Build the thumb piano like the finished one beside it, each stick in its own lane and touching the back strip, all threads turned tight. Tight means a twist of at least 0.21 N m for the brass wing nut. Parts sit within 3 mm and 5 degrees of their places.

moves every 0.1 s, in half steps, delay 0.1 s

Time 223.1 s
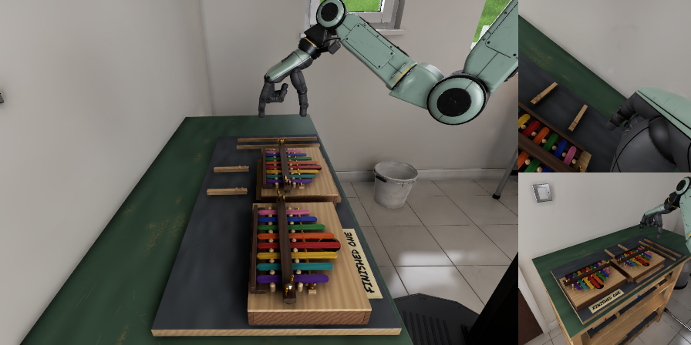C530 R513566440500600500400500500067t520497649i520615650m508553590r486548579e603547396

done
